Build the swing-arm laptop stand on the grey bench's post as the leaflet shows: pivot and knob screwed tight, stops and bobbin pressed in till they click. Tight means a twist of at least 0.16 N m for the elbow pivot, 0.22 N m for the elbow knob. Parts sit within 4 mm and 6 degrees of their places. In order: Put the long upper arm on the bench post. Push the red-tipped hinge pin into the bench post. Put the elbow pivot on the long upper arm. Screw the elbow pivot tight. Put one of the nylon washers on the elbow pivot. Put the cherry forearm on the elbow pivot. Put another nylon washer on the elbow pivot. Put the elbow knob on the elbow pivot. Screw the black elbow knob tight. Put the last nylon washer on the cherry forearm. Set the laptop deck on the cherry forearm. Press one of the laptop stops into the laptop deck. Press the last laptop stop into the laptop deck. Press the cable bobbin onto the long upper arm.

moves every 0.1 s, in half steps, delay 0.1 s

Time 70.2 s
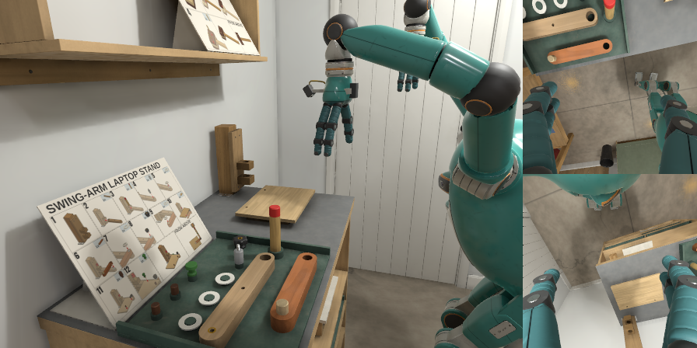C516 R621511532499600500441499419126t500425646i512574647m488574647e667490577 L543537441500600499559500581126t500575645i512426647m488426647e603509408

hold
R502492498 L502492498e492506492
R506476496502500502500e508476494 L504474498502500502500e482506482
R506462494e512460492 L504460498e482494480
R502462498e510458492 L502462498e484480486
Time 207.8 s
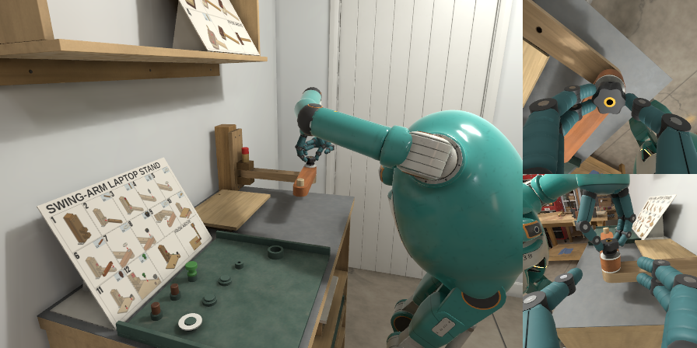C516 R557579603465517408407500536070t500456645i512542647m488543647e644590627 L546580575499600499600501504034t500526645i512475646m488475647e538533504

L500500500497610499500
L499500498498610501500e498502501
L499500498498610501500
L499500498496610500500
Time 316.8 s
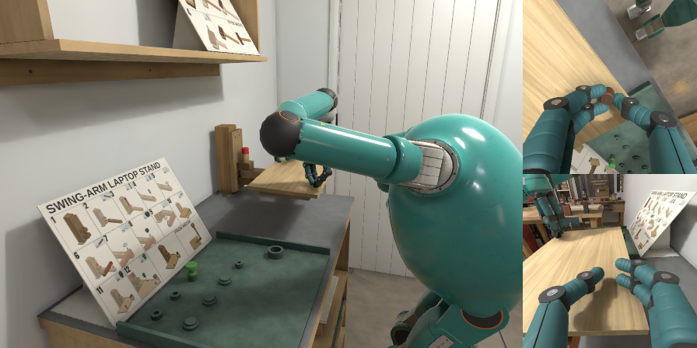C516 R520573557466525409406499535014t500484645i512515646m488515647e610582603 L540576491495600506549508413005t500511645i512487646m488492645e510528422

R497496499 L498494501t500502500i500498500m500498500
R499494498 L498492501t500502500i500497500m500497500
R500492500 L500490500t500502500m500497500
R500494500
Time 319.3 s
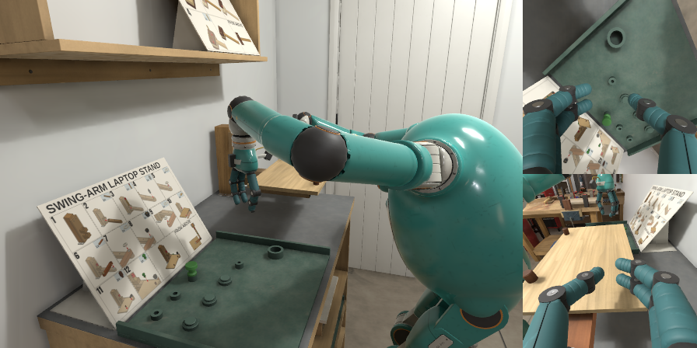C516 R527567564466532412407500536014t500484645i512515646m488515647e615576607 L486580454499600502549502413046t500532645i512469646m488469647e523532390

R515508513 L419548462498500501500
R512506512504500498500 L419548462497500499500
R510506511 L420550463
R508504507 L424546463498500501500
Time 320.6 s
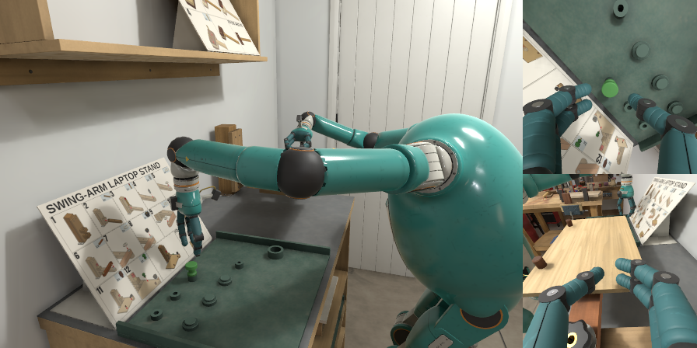C516 R531569568466536413407500536014t500484645i512515646m488515647e620575610 L454598438500600500549500413046t500532645i512469646m488469647e516542397

L490524494499500498500t500498500m500502500
L489538492t500495499i500504499m500504499
L492546493t500489497i500509498m500509498e495508504
L496544495t500501501i500500501m500499501
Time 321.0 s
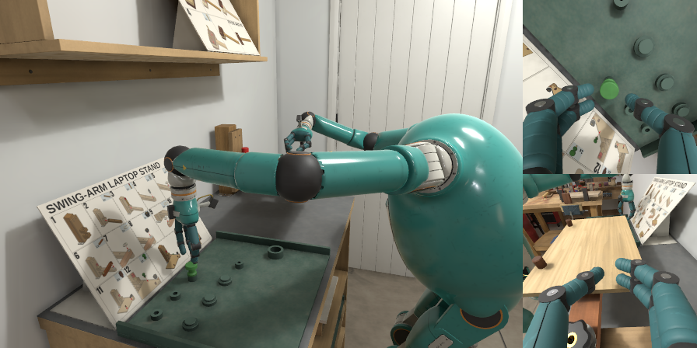C516 R531569568466536413407500536014t500484645i512515646m488515647e620576610 L452606437501600500549500413032t500524644i512475645m488475645e515544398

L497530499i500497501m500497501
L501516502
hold
Lt500501500
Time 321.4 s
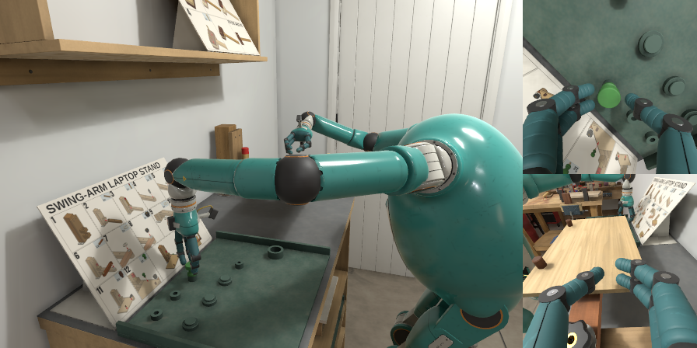C516 R531569568466536413407500536014t500484645i512515646m488515647e620576610 L452610437501600500549500413039t500528646i512472646m488473646e515545398

Lt500495500i500504500m500504500
L500500500t500487500i500512500m500512500
hold
Lt500494500i500506500m500505500
Lt500498499i500501500
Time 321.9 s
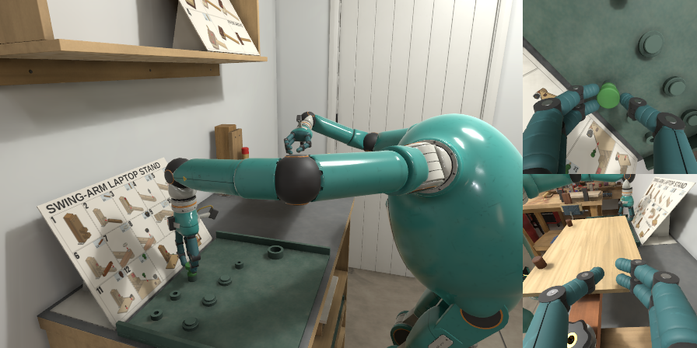C516 R531569568466536413407500536014t500484645i512515646m488515647e620576610 L452610437500600500549500413023t500520646i512480647m488481647e515545398

Lt500487495i500508497m500508497
Lt500478490i500516494m500515494
Lt500475488i500519492m500519492
Lt500477489m500518493
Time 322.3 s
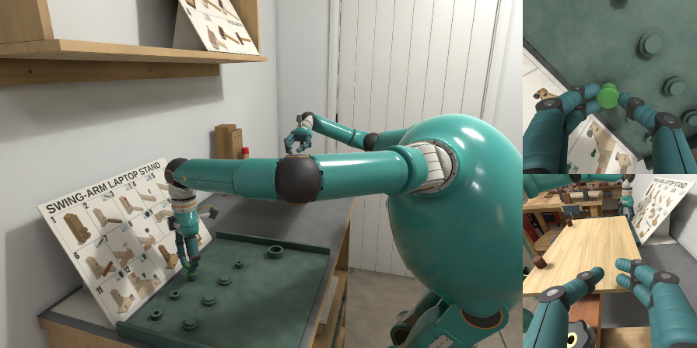C516 R531569568466536413407500536014t500484645i512515646m488515647e620576610 L452610437500600500549500413019t500517645i512480647m488481646e515545398

Lt500477489i500520492m500519493
hold
Lt500476488
hold
L500498500
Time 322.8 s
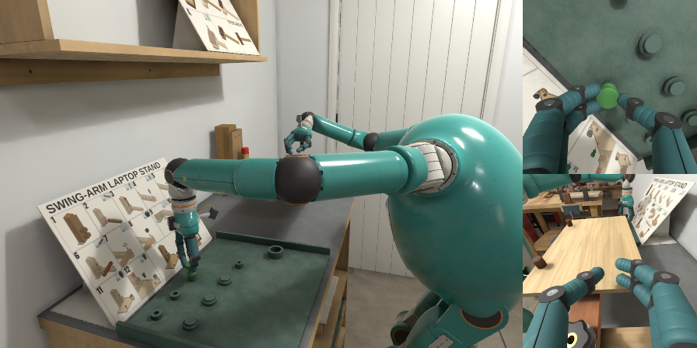C516 R531569568466536413407500536014t500484645i512515646m488515647e620576610 L452610437500600500549500413019t500517645i512481646m488482646e515545398

L500488500
L500474500
L502458504
L504448509
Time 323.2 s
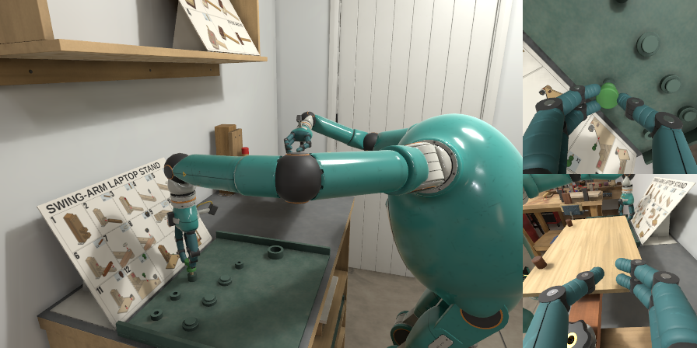C516 R531569568466536413407500536014t500484645i512515646m488515647e620576610 L452605437500600500549500413019t500517645i512481646m488482646e515544398

L508444525
L514444542
L520442564
L525442579
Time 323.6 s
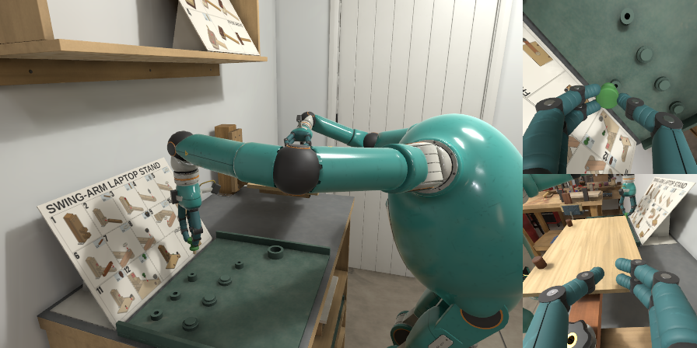C516 R531569568466536413407500536014t500484645i512515646m488515647e620576610 L455594444500600500549500413019t500517645i512481646m488482646e515541400

L530440588
L531442587
L531448587e485480552
L533454591500500500500
